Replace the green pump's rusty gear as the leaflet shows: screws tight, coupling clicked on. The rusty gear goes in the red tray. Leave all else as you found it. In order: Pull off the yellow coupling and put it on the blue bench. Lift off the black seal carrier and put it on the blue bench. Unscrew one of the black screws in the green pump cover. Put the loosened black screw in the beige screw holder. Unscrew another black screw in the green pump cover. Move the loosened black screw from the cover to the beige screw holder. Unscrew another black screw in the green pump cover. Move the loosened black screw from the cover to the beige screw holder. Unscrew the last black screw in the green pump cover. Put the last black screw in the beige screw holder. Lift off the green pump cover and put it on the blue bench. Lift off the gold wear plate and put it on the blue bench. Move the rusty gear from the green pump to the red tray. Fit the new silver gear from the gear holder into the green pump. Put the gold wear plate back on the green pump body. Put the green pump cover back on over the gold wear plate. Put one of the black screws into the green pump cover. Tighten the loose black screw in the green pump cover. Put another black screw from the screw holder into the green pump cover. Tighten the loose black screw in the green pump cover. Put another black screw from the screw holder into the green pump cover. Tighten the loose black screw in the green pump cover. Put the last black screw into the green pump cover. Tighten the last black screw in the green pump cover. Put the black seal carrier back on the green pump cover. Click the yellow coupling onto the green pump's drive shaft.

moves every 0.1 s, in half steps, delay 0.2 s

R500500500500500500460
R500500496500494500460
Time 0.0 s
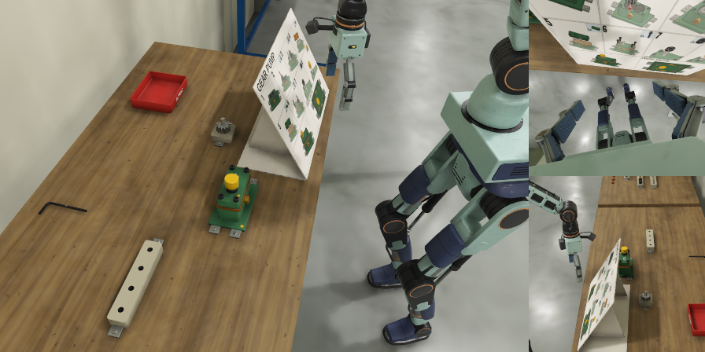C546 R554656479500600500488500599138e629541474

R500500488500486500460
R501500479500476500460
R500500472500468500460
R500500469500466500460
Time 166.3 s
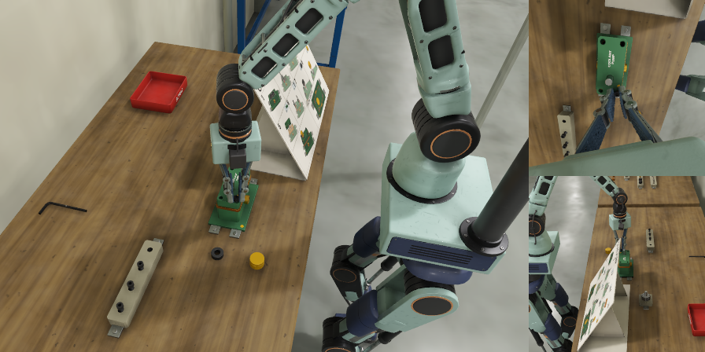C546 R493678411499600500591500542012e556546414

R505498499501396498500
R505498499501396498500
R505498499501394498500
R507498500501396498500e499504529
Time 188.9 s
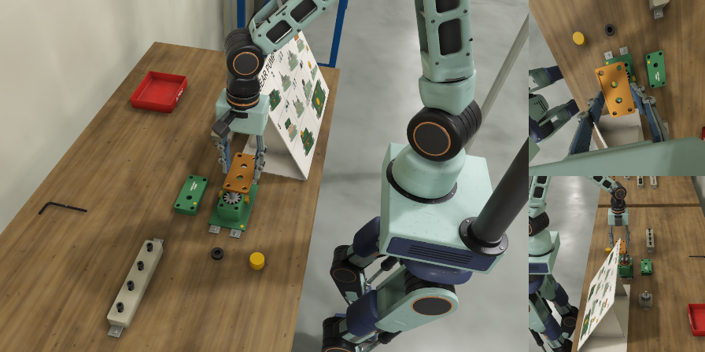C546 R503666416499600500403499522058e572541423

R550578467
R530598481
R517600487
R508584491
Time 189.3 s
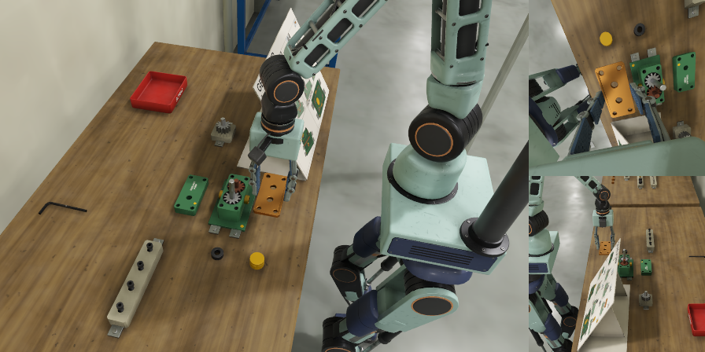C546 R515678408500600501403500523058e567543423

R503566495499500502500
R503542499
R502522501
R500506500500500500500
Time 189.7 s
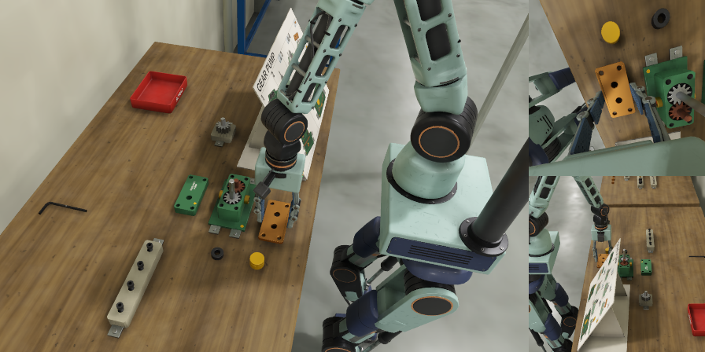C546 R516696407500600500403500522058e552549425

hold
hold
R500502500500500500511
hold
hold
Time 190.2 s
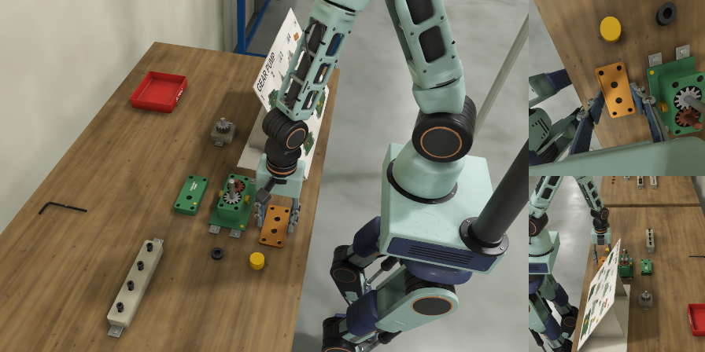C546 R516698407500600500403500522059e551550425

hold
R500494500500502500500
R500484500500504500500
R499460502500510500500
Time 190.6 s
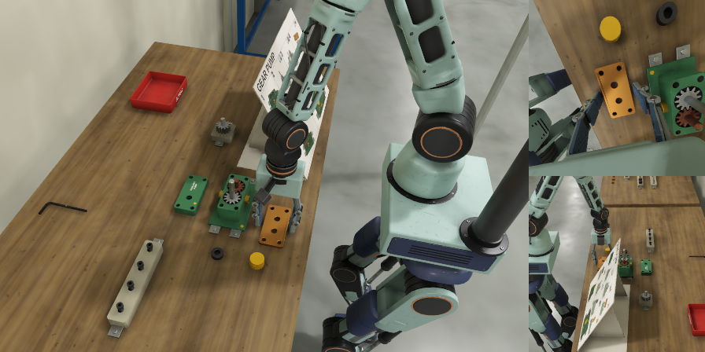C546 R516698407500600500403500523069e552549425

R494428506500520500500
R488406512500528500500
R481402519501530498500
R464416532499530497500
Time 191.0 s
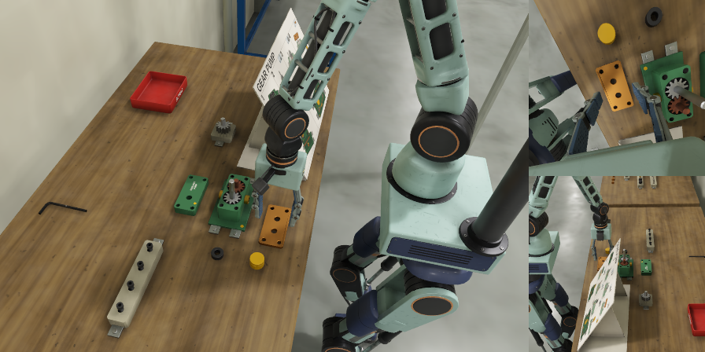C546 R515683408499600500407499536069e566543423

R444440546498530499500
R429464560500530500500
R427486563500528500500
R434500559500526500500e453522547
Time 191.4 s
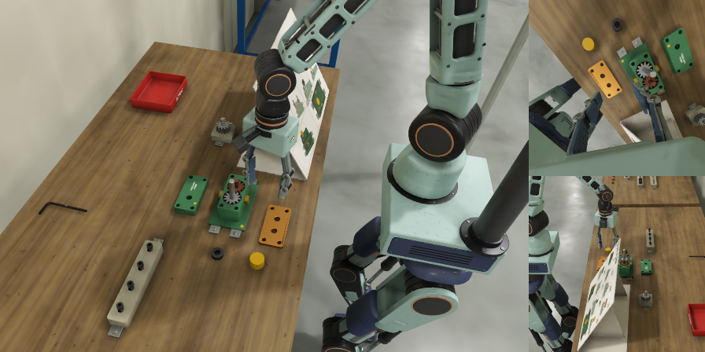C546 R506670416500600500416500554069e571542423

R452506546500520500500
R470506526502512501500
R488504509502504501500
hold
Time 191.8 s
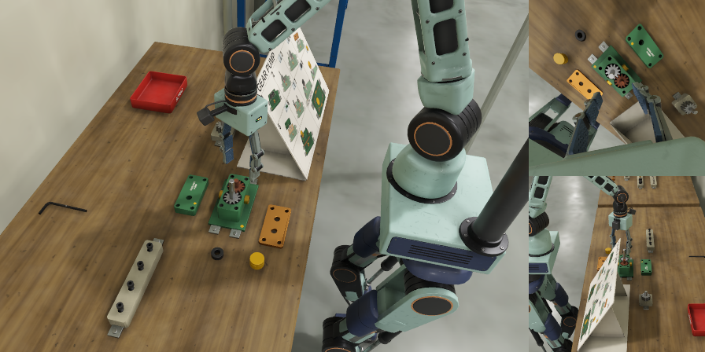C546 R494670427500600499427501568069e562546431

hold
R500522500500500500460
R498546499500500500460
R498558499500500500460
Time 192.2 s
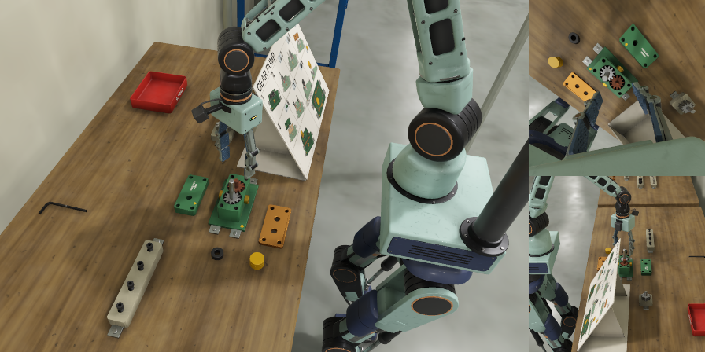C546 R493672428500600500427500568069e561546432

R498554499500500500464
R501542498
R500530500
R500516500
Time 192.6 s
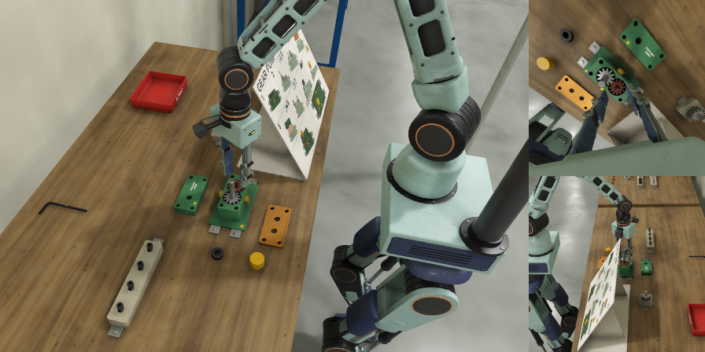C546 R493682428501600500427501568029e553551435

hold
hold
hold
hold
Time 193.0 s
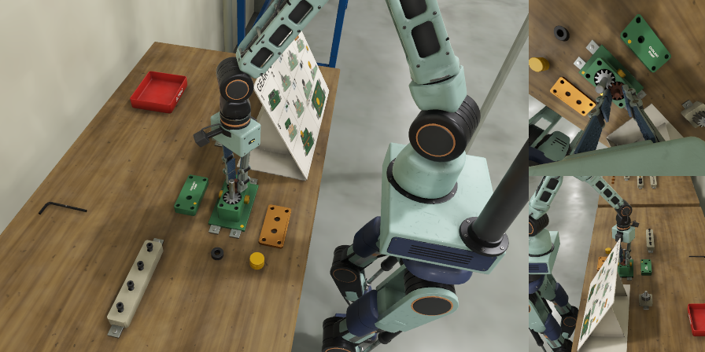C546 R493685428501600500427500568026e552551435

R500500500499500502474
hold
R500500500500500500500
hold
hold
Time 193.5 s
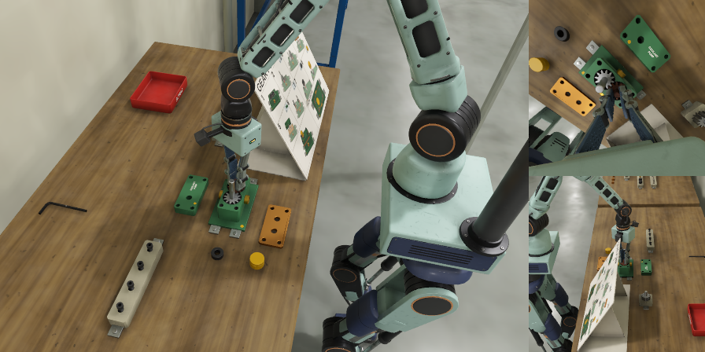C546 R493685428500600500427500568013e552551435

hold
R501496498
R500480500
R500462500
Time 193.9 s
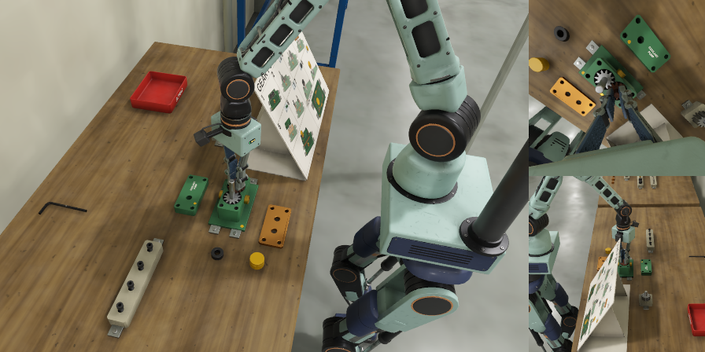C546 R493685428500600500427500568012e553551435

R500454500
R501450503502500501500
R495436509505496503500
R489420519509492505500
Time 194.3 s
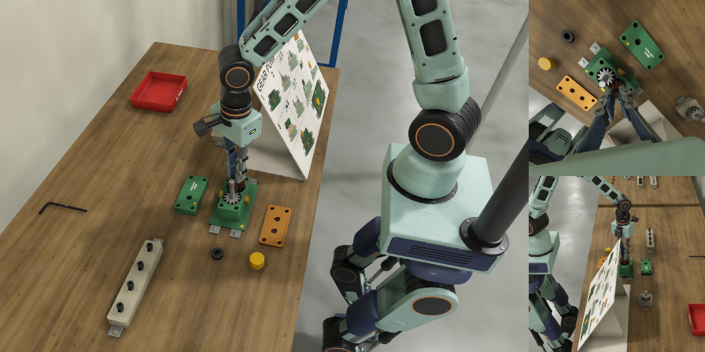C546 R493674428499600501427499568012e559548433

R476424539509490505500
R462442563509490508500
R449468584509490508500
R447488592509488508500
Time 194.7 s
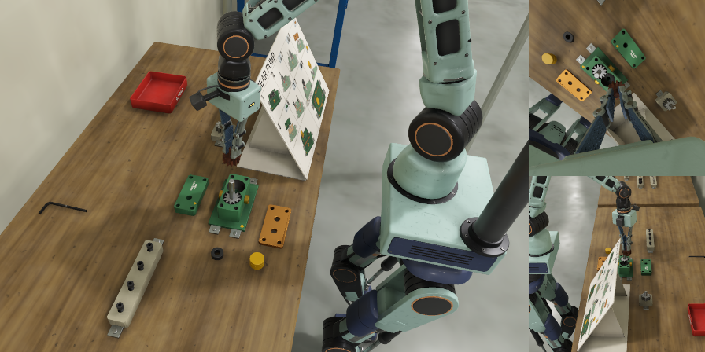C546 R488661436495600506423492563012e566544429

R445498591511488509500
R447498592513490510500
R446498589510490511500
R445500591510490511500
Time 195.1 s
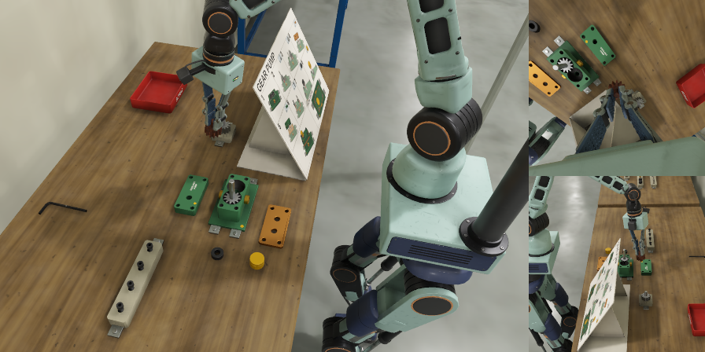C546 R475659459487598514418482554012e561548437

R446500594511490509500
R446498589511490509500
R445498591512490512500e480532541
R445498591512488512500
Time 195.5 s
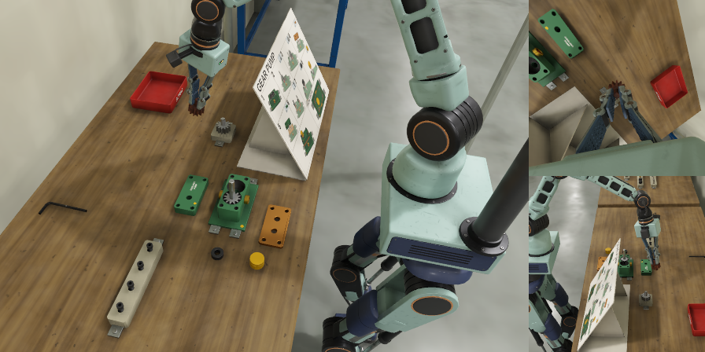C546 R464659477481597518415475547012e555554445

R446498589511488509500
R446496589511490509500
R445498591512490512500
R445498591512490512500
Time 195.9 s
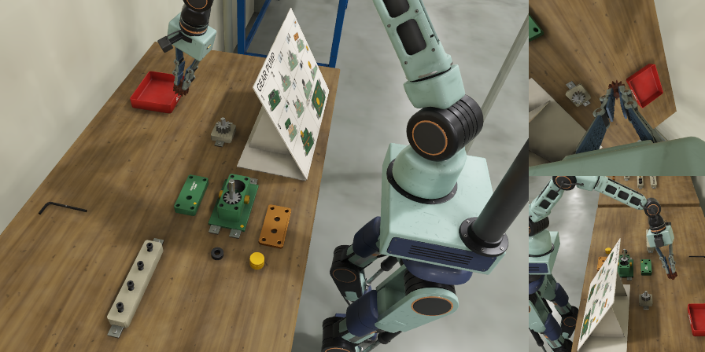C546 R451659500473593524414465536012e549563455

R445498591511490509500
R445502591511490509500
R447518585512490512500
R451536581512488512500
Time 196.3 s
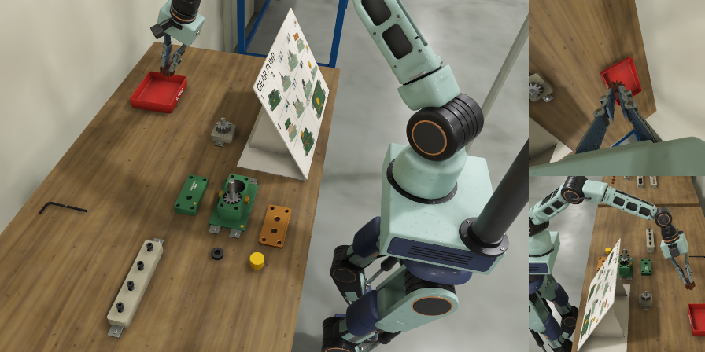C546 R441660517466590528413459528012e543575464

R462560563512488512500
R472576542510490511500
R485572521509492508500
R492556505508494507500
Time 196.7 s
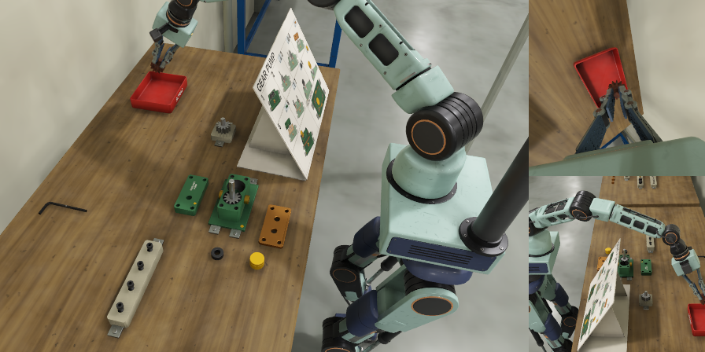C546 R433674532457584532415450516012e538589471

R498530496
R499508497
hold
hold
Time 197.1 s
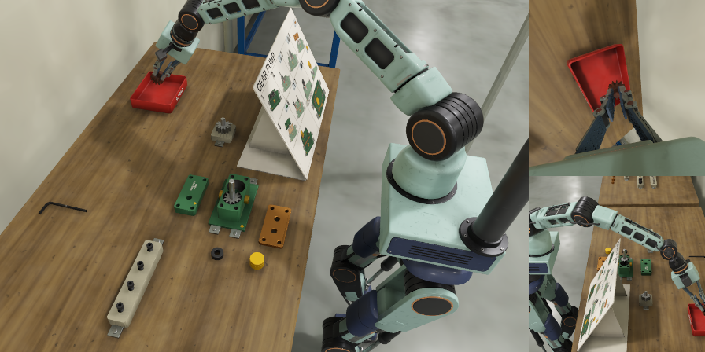C546 R432680533454583533416448513012e538592472

R511508490
R520520482
R515530486
R505538496
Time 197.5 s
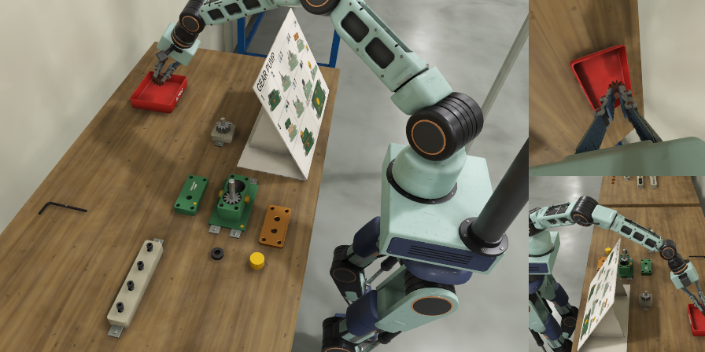C546 R434682531454582533416448513012e539590471

R500536500
R502526501
hold
R501502498
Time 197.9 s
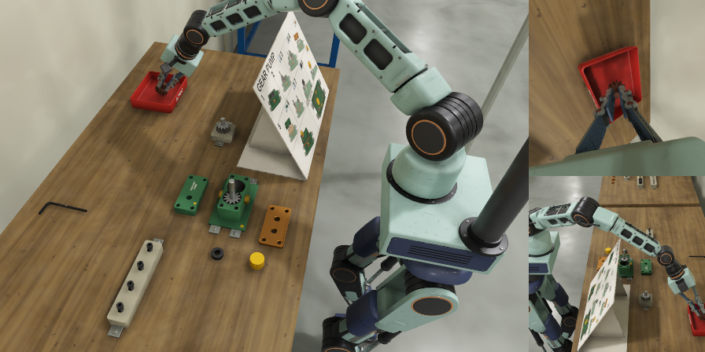C546 R435690530454583533416448513012e537592472

hold
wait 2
R500502500
R500506500
R500510500
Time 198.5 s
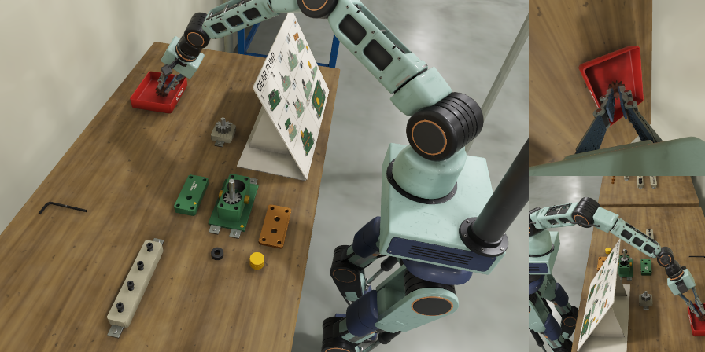C546 R435690530454583533416448513012e537593472

R500508500
R500498500
R500498500
hold
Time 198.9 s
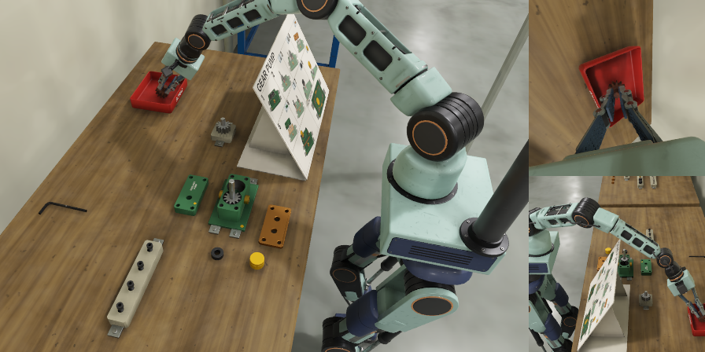C546 R435691530454582533416448513012e537593472

hold
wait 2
R500500500500500500520
hold
hold
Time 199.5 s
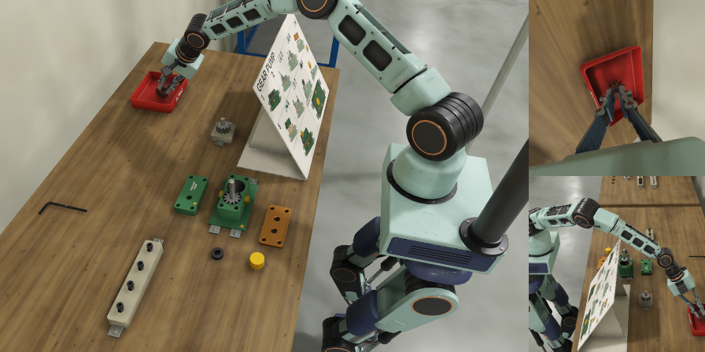C546 R435691530454583533416448513013e537593472

hold
R501500498
R505492496
R511482493
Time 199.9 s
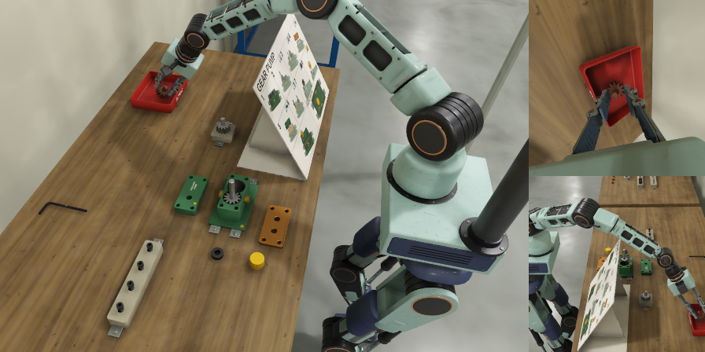C546 R435691530454583533416448513032e537593472

R518470490
R521460485
R526446480495500492500
R531438476489500484500
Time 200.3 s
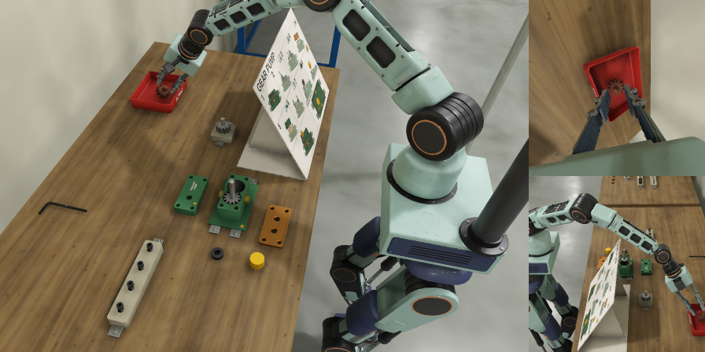C546 R438685528454582533416448513032e540586470

R547448461483500478500
R568470441482500475500
R577488430483498474500
R581498427482498473500
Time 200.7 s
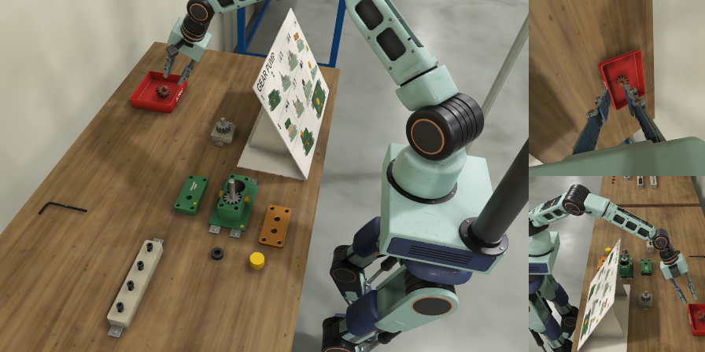C546 R449674519466591524409462518032e546577468

R584502427479500473500
R586502428480500474500
R582504430482500473500
R574508435482500475500
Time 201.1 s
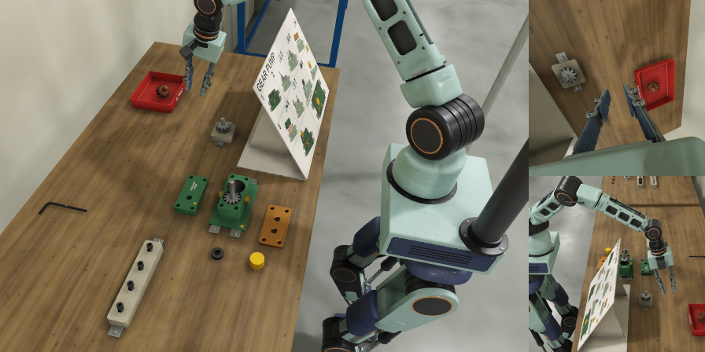C546 R467674503484598512404481521032e553569465

R559512449485500479500
R543514463489500484500
R522512478492500490500
hold
